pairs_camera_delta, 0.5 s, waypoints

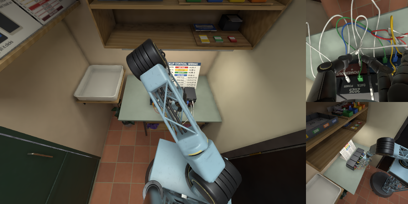R 223 72 1041, 7 34 94, -95 -27 17, 23, tips 0 -25 176, 30 125 157, 0 22 178, -30 127 154. Base. Camera 999, 0 -55 -83

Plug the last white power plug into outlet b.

position x=+0 y=+4 z=+7 rotation rx=+0.1 ry=-6.6 rz=-12.3 grip=+1 thumb thumb_x=+0 thumb_y=+1 thumb_z=+0 index index_x=+0 index_y=+0 index_z=+0 middle middle_x=+0 middle_y=+0 middle_z=+0 ring ring_x=+0 ring_y=-2 ring_z=+1 | base forward=+0 left=+0 turn_left=+0.0
